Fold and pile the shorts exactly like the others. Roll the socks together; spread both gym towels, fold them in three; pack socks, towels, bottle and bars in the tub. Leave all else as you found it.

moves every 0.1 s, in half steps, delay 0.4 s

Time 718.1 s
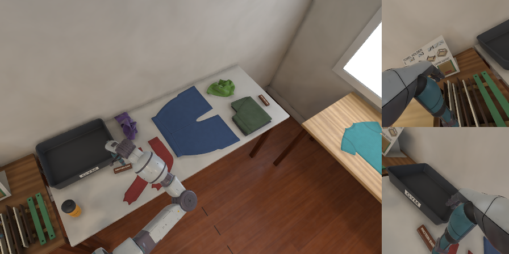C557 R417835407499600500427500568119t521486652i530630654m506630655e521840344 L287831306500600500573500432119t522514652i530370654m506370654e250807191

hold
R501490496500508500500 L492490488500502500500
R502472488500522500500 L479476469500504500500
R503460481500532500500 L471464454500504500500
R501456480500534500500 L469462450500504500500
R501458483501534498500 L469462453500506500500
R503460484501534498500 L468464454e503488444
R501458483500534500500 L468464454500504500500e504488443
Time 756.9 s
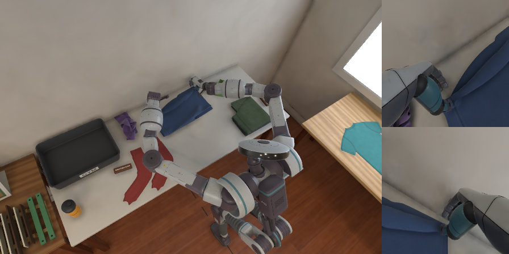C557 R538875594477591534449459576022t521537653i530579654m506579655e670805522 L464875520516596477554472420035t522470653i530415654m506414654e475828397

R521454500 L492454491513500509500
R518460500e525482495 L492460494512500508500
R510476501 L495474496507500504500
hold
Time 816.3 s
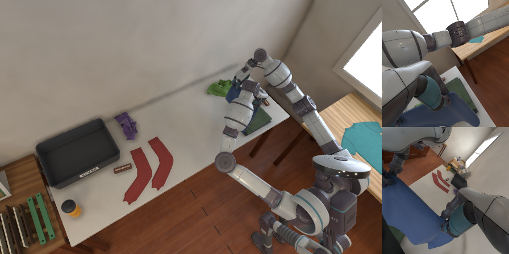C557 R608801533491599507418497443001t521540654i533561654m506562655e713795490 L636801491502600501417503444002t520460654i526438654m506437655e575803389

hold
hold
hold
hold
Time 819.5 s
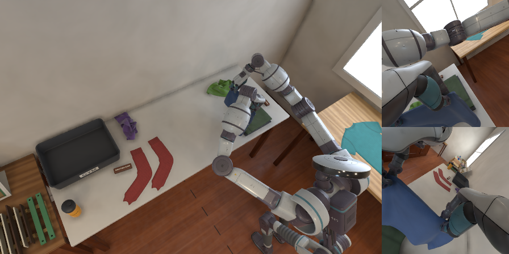C557 R606812532492599507418497443001t521540654i533561654m506562655e716803493 L634812489502600501417503444002t520460654i526438654m506437655e572810386

R540526527495500509500 L540524527496500507500
R537524524494500508500 L540524524496500507500
R536526523495500506500 L536524523496500507500
R533526523495500506500 L534526521496500507500
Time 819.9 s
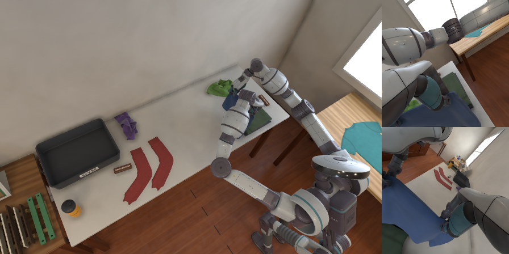C557 R608821532490599506417495444001t521540654i533561654m506563655e721812495 L636821490501600500417501444002t520460654i526438654m506437655e572814386

R533528523495500506500 L534528521496500507500e522492529
R534526521495500509500 L534526521496500507500
R534528521495500509500 L533526520495500509500
R533528523495500509500 L534528521494500508500
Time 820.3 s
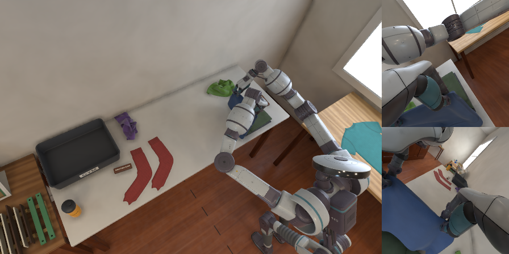C557 R616826538484599502418488444001t521541654i533561654m506563655e729818498 L644826495495600497417494444002t520460654i526439654m506437655e577813393

R533530523494500508500 L533528523495500509500
R531528522495500506500e529520503 L533528520496500507500
R533528520495500506500e529518503 L533526520496500507500
R533526520495500509500 L533528520496500507500
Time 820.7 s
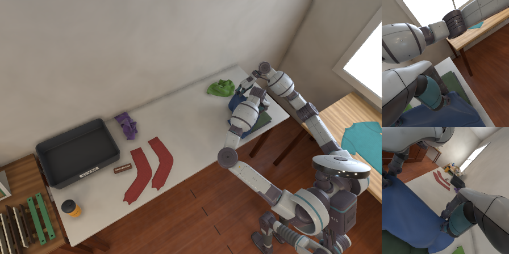C557 R623832542479598499419482445001t521541654i533561654m506563655e737825500 L651832500490599493418488445002t520461654i526439654m506437655e582812400

R534530521495500509500 L534526521495500509500
R533530523494500508500 L533528520495500509500
R531528522494498508500 L534528521495500509500e537490534
R531528522495500509500 L533528520495500509500
